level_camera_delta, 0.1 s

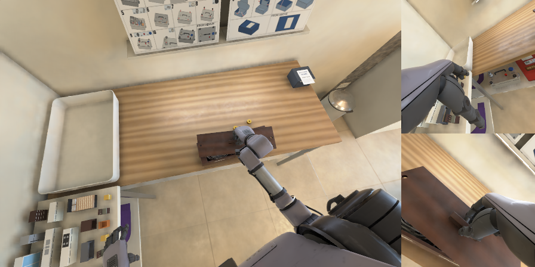R 189 804 295, 0 100 0, -26 0 96, 10, tips 19 31 126, 21 57 123, 5 55 121, -11 40 66, -27 38 60. L -265 730 -144, -7 99 11, 51 12 -85, 96, tips 15 12 123, 26 -105 124, 5 -106 125, -16 -106 122, -40 -102 103. Base. Head -31 68. Camera 1731, 0 92 38, 100 0 0

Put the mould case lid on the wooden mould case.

R500499501499499500490t502527491i499487494m500489493r500500500l500500499 L500500500 B500500500 E501500
